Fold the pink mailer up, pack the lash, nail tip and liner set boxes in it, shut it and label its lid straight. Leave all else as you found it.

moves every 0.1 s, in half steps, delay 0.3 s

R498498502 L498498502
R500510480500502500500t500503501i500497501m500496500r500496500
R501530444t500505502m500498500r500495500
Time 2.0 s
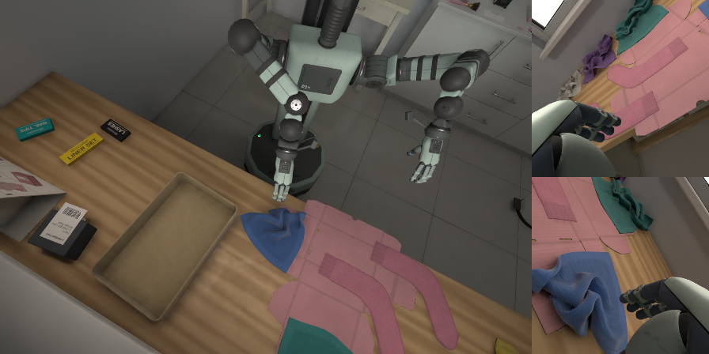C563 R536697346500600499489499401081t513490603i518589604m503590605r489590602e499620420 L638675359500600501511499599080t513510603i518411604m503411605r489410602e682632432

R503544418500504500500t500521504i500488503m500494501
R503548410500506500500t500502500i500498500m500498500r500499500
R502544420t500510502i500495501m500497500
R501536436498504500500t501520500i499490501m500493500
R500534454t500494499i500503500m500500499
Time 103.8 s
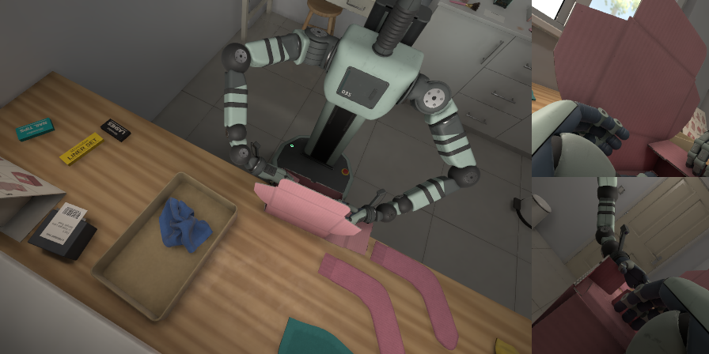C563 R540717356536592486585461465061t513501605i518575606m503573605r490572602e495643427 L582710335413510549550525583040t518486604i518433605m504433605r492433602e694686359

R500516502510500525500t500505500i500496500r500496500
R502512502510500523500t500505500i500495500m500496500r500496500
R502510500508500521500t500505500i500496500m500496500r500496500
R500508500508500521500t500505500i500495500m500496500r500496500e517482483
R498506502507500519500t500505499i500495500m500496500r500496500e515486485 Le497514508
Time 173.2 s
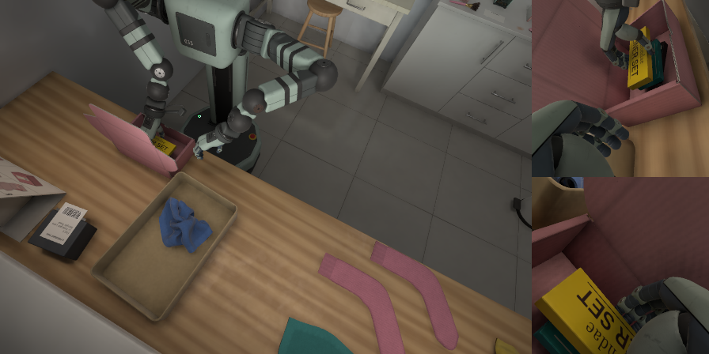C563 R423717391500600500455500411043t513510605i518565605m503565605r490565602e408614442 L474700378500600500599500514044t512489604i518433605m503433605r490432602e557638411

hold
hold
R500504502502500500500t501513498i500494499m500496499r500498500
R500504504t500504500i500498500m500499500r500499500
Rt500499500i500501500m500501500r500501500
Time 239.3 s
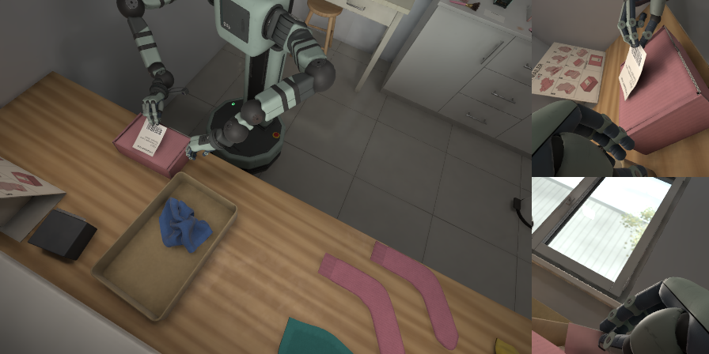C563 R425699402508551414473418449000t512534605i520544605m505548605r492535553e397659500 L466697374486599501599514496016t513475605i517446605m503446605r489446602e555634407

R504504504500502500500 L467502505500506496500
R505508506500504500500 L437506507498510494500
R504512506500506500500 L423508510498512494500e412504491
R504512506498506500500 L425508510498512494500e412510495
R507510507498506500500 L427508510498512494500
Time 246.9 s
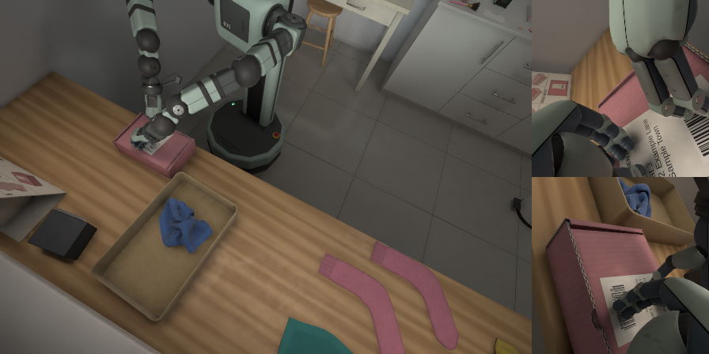C563 R426709413500599511500511401056t512505605i520574605m506572606r492534555e411625492 L419709386497600501597503475018t512477605i517447605m503446605r489446602e502642414

R465468583488498499500i500504500m499508499 L526464482498476504500t501507499i500489500m500489500r500490500
R461472591488500499500 L532476475498468506500t501509499i500489500m500489500r500489500e546490480
R461474591488500499500 L537484469498464506500t500510500i500488500m500489500r500488500e552498478
R461474591488500501500m500501500e451500612 L539486467498464506500t500511500i500488500m500489500r500488500
R460472593488498501500 L539486467498464506500t500512500i500488500m500488500r500488500
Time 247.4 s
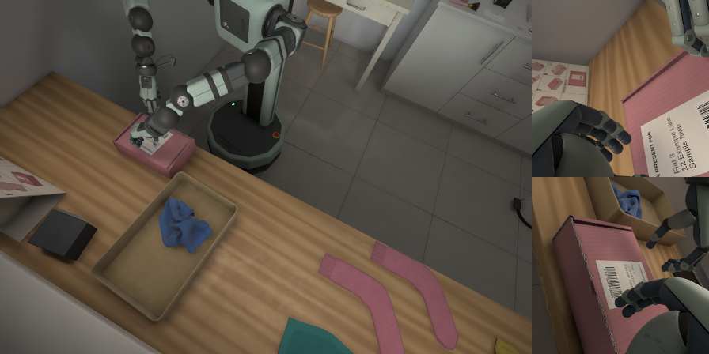C563 R419699429500600504501504400069t512499605i520580605m505580605r492534555e400617511 L424698382494600499599506491039t512487604i517435605m503435605r489435602e512635410

R458472595488498499500 L539486469498464506500t500510500i500491500m500490500r500490500
R458472593488500499500 L539486469498464506500
R461472591488500499500 L539486467497464508500
R461472591488500499500 L537486467497464508500
R461474591488500501500 L537488467498464506500
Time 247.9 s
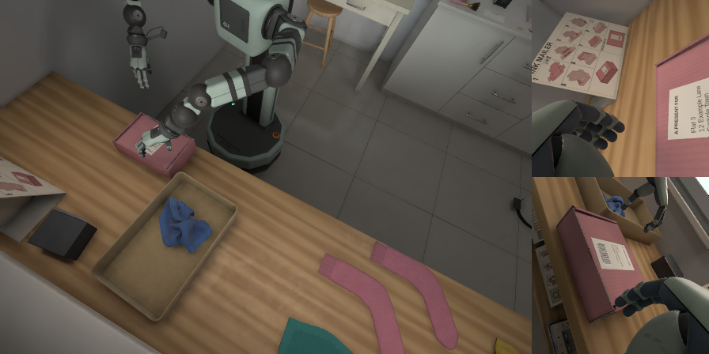C563 R408692454500600492502492400070t512498605i520580605m505581605r492534555e390619545 L434695372490599494596511525070t512502604i517419605m503419605r489419603e525634407

R461474591488500501500 L537488469498464506500
R463474585488498499500 L539486469498464506500
R478484554 L539486467498464506500
L537488465498464506500
L539490465498464506500
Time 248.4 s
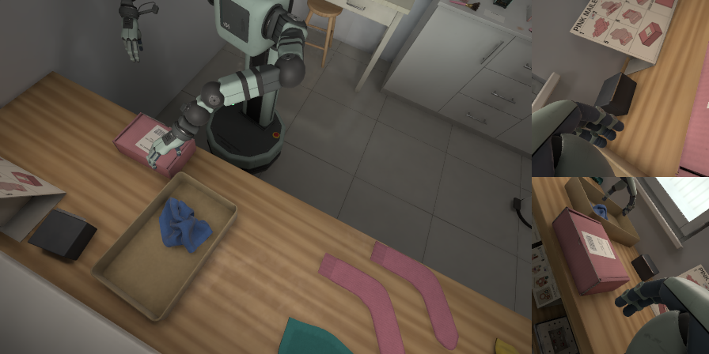C563 R397685477501598479502479402070t512498605i520580605m505581605r492534555e393640579 L443691363487598487582518555071t512503604i517419605m503419605r489418603e534632406

L539490465498464506500
R502498502 L539486467498464506500e504504498
L534486473498466506500
L521492484500478504500
L508496495
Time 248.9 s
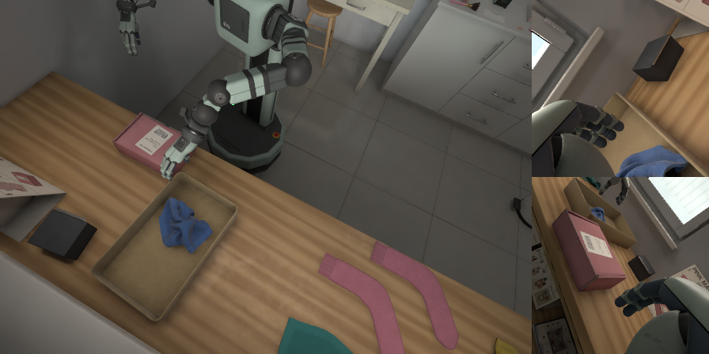C563 R396685479501598479503479402070t512498605i520580605m505581605r492534555e393643581 L453688353487597481558523578071t512503604i517419605m503419605r489418603e537631406

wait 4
L502500500
L504500500
hold
R504498500
hold
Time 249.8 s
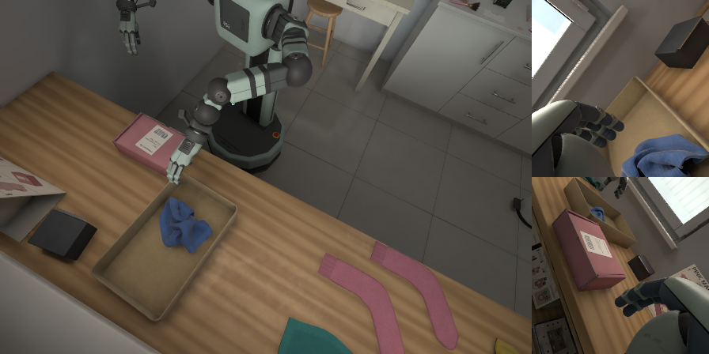C563 R396685479501598479502479402070t512498605i520580605m505581605r492534555e393643581 L456687351488597479549524584071t512503604i517419605m503419605r489418603e537631406

hold
B503501501
R502500502 B513504504
B526508509
B537511512
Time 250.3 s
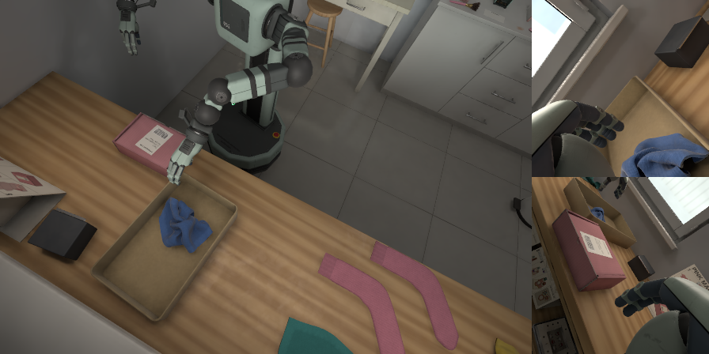C563 R397685479501598479502479402070t512498605i520580605m505581605r492534555e393643581 L456687351488597479549524584071t512503604i517419605m503419605r489418603e537631405

B544513514
B545513515
B540512513
B531509510
L505490508498500500500 B518505506
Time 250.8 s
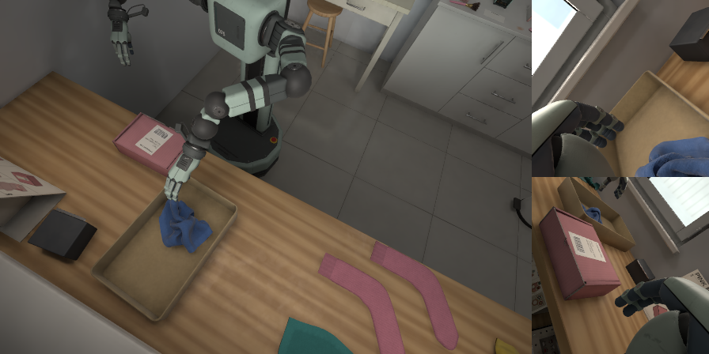C563 R391685458502598480506479402070t512498605i520580605m505581605r492534555e383643557 L456688332488597479546524585071t512503604i517419605m503419605r489418603e535632388

hold
hold
hold
hold
hold
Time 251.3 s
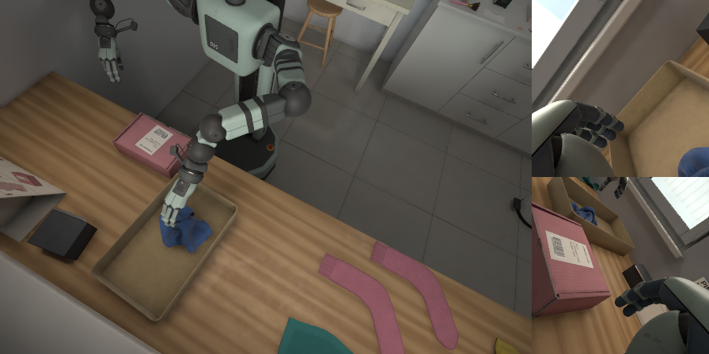C563 R389685444502598479509479403070t512498605i520580605m505581605r492534555e379644547 L457687320489597479544524586071t512503604i517419605m503419605r489418603e535631381

hold
hold
hold
hold
hold
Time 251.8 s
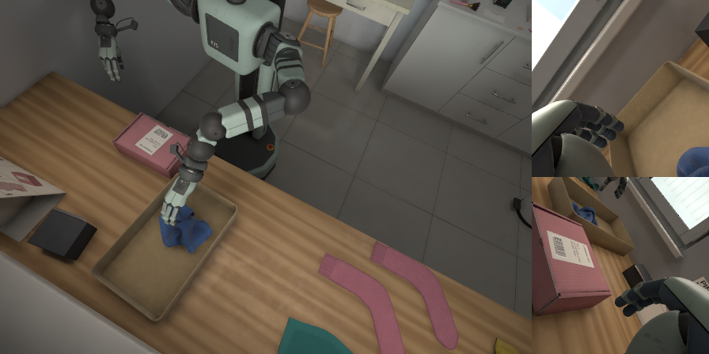C563 R389685444502598480509480403070t512498605i520580605m505581605r492534555e379643546 L457688320489597479544524587071t512503604i517419605m503419605r489418603e534631381

L504544496
L506586495
L508596495
L506578496
L504564498
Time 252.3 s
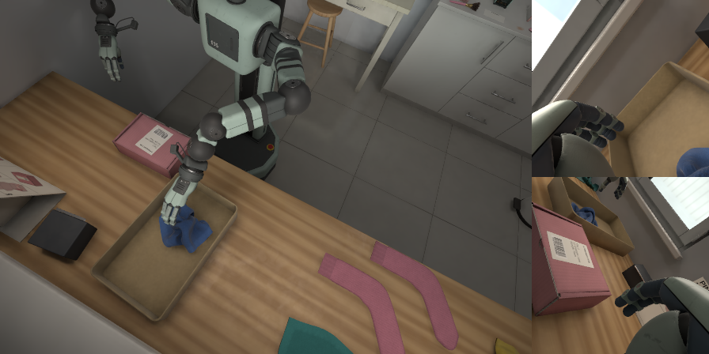C563 R389685445502598479509479403070t512498605i520580605m505581605r492534555e379643546 L457694320489597479544524586071t512503604i517419605m503418605r489418603e534635379

L502554502
L502550502
L502544502e492532495
L502528502
hold
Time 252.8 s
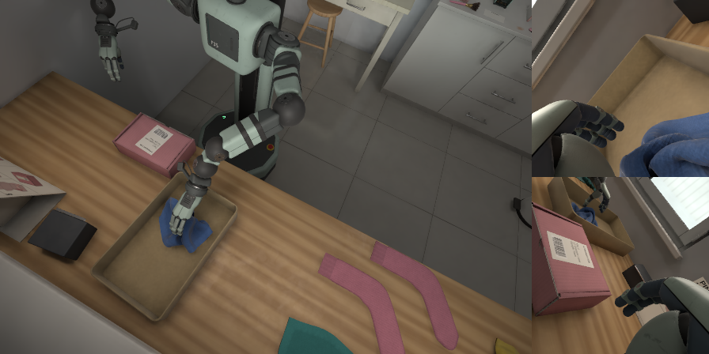C563 R389685445502598479509479403070t512498605i520580605m505581605r492534555e379643546 L458713319489597479544524587071t512503604i517419605m503418605r489418603e532643378

hold
Lt500498500i500502500m500502500
L502498500t500495500i500505500m500505500r500504500
hold
Lt500495500i500505500m500505500
Lt500495500i500505500m500505500r500504500
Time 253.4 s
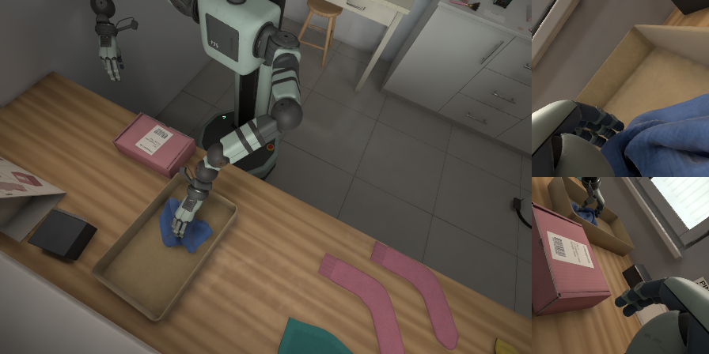C563 R389685445502598479509479403070t512498605i520580605m505581605r492534555e379643546 L458718319489597479544524586070t512502604i517420605m503419605r489418603e532646378

Lt500495500i500505500m500505500r500504500
Lt500495500i500505500m500505500
Lt500495500i500505500m500505500r500504500
Lt500496500i500505500m500505500r500504500
Lt500496500i500505500m500505500r500504500
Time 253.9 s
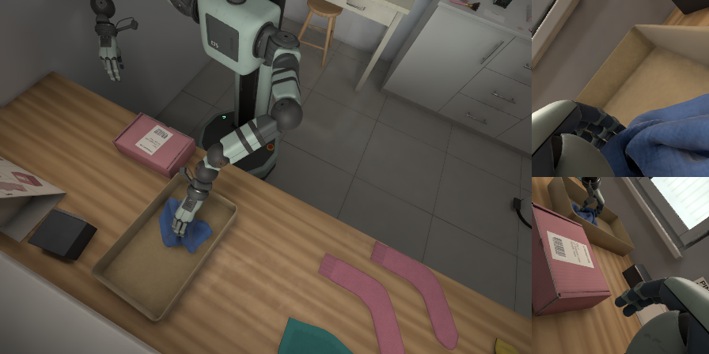C563 R389685445502598479509479403070t512498605i520580605m505581605r492534555e379643546 L458718319489597479544524586054t512495604i517428605m503427605r489424603e532646378

Lt500496500i500505500m500505500r500505500
Lt500496500i500505500m500505500r500505500
Lt500496500i500505500m500505500r500505500
Lt500496500i500505500m500505500r500505500
Lt500496500i500505500m500505500r500505500
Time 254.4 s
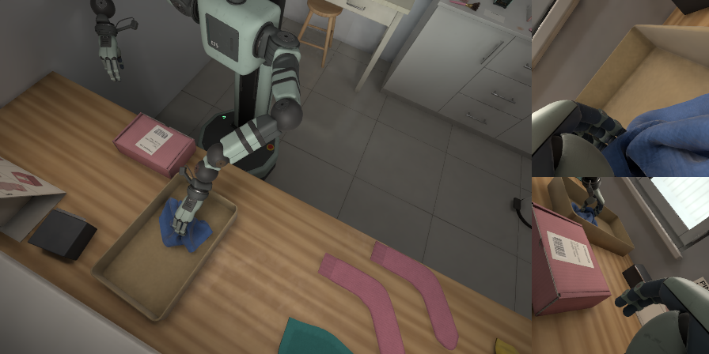C563 R389685445502598479509479403070t512498605i520580605m505581605r492534555e379643546 L458718319489597479544524586041t512489604i517435605m503434605r489430603e532646378

Lt500496500i501505500m500505500r500506500
Lt500496500i501505500m500505500r500506500
Lt500496500i500505500m500505500r500506500
Lt500495500i500505500m500505500r500506500
Lt500495500i500505500m500505500r500506500
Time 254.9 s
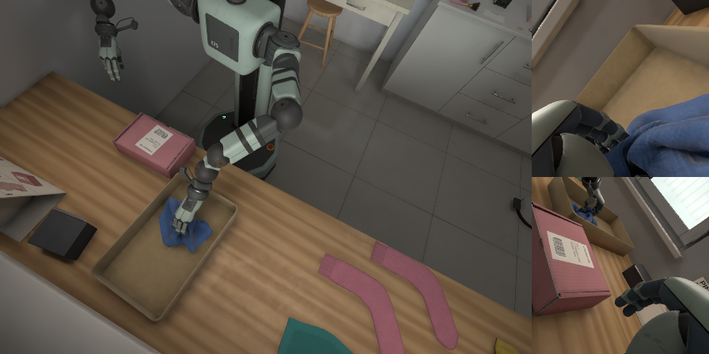C563 R389685445502598479509479403070t512498605i520580605m505581605r492534555e379643546 L458718319489597479544524586028t512483605i518442605m503442605r489438603e532646378

Lt500495500i500506500m500505500r500506499
Lt500495500i500506500m500505500r500506499
Lt500495500i500506500m500505500r500506500
Lt500494500i500507500m500505500r500505500
Lt500494500i500507500m500506500r500505500
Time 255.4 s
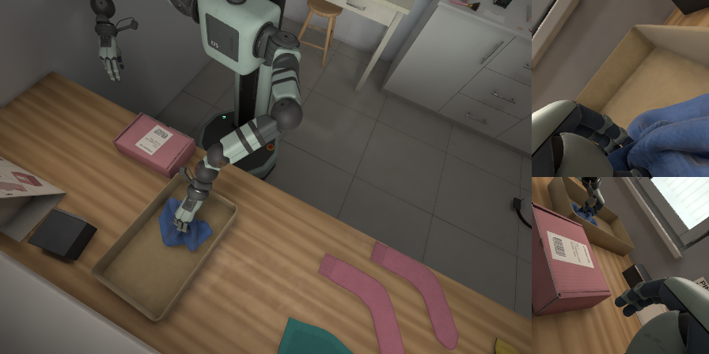C563 R389685445502598479509479403070t512498605i520580605m505581605r492534555e379643546 L458718319489597479544524586015t512477605i518450606m503449605r489447602e532646378

Lt500493499i500508498m500506499r500506500
Lt500495499i500508497m500507499r500505500
Lt500496499m500507499r500506500
Li499503499m501507499r500506500
Lt502477493i498510496m501506496
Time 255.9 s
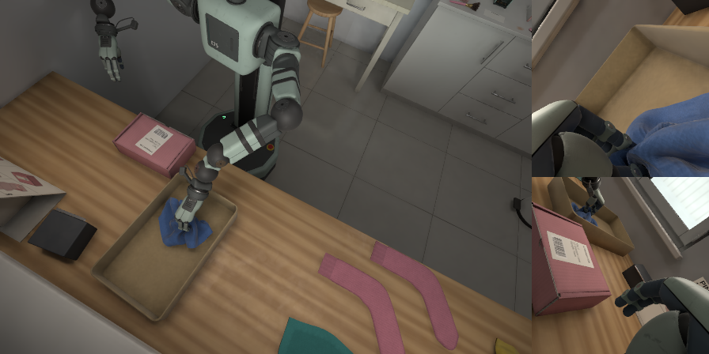C563 R389685445502598479509479403070t512498605i520580605m505581605r492534555e379643546 L458718319489597479544524586008t512475606i519455606m503455606r489455602e532646378

Lt505461482i497519491m502510493
Lt507451470i496527484m501514490
hold
hold
hold
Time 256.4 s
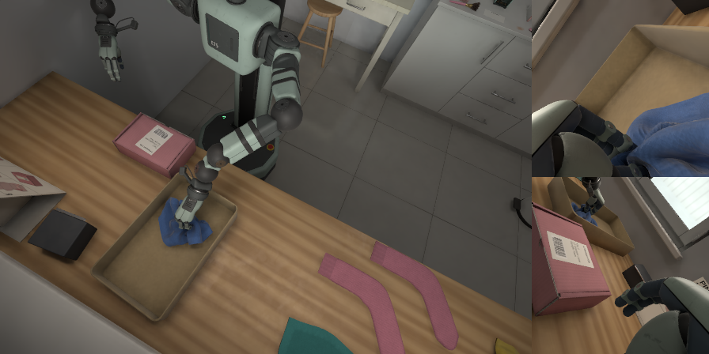C563 R389685445502598479509479403070t512498605i520580605m505581605r492534555e379643546 L458718319489597479544524586004t513474605i518457606m506457606r489461603e532646378

Li496527484
Lm500516491
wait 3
L502460502t507454471
L502424502
L500404500
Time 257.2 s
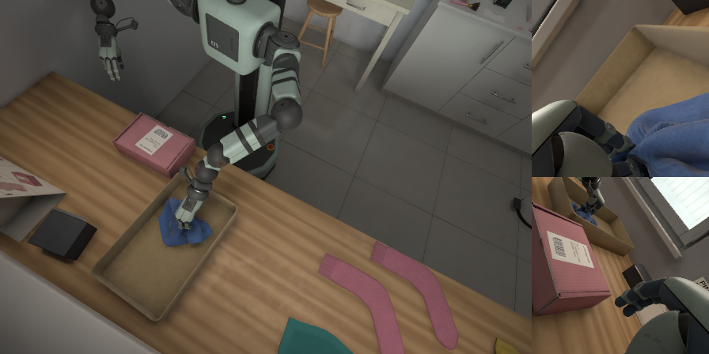C563 R389685445502598479509479403070t512498605i520580605m505581605r492534555e379643546 L458718319489597478544524586003t512473605i518457606m504457606r489461603e532646378

L502408502t507454470
L502406500
L502408500i496528483e501464508
L504408500
L508410501
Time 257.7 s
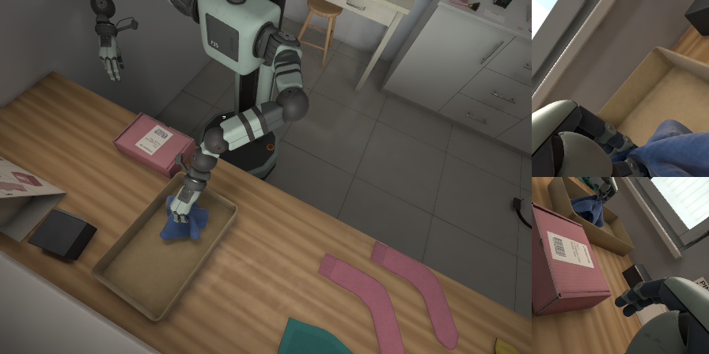C563 R389685445502598479509479403070t512498605i520580605m505581605r492534555e379643546 L458695319489597478544524586003t512473605i518457606m504457606r489461603e534635380

L516410501
L524412502
L530414500
L530420500
L520450502
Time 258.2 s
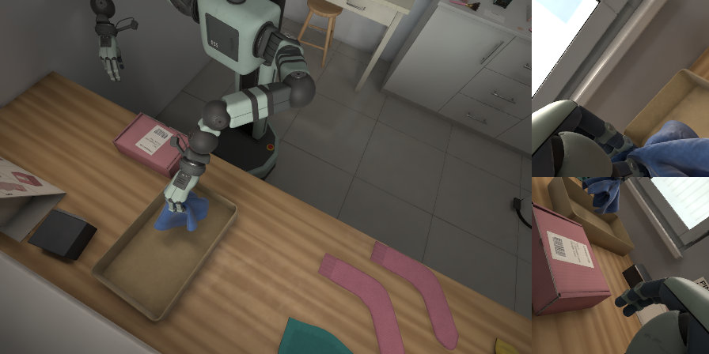C563 R389685445502598479509479403070t512498605i520580605m505581605r492534555e379643546 L461671319489597478544524586003t512473605i518457606m504457606r489461603e537624383

L508482501
L502498500
hold
hold
hold
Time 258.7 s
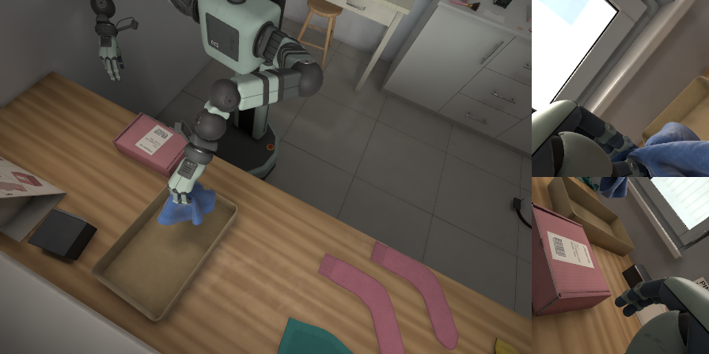C563 R389685445502598479509479403070t512498605i520580605m505581605r492534555e379643546 L465661319489597478544524586003t512473605i518457606m504457606r489461603e539620385

hold
hold
hold
hold
hold
